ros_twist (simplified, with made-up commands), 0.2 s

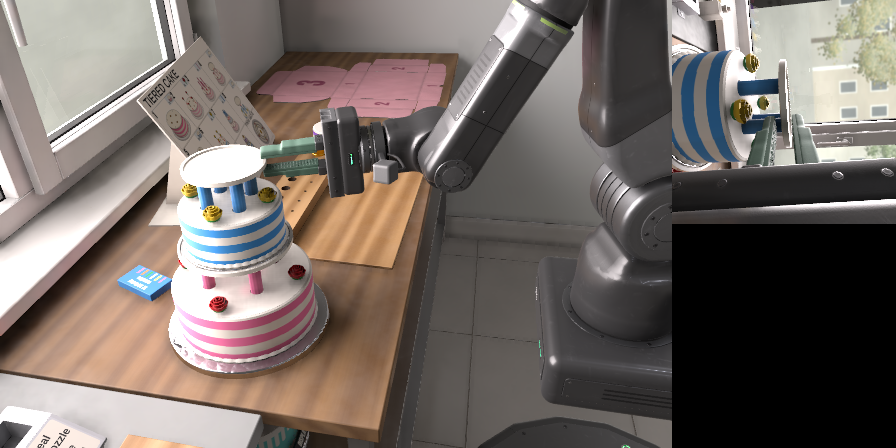R 553 72 270, 95 31 -4, 4 2 100, 16. Base. Camera 282 734 612, 23 -81 -53, -97 -24 -6

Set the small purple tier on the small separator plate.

twist: {linear: {x: -0.070, y: -0.058, z: 0.001}, angular: {x: 0.08, y: 0.10, z: -0.09}}
gripper: {position: 0.016}
cmd_vel: {linear: {x: 0.000, y: 0.000}, angular: {z: 0.00}}
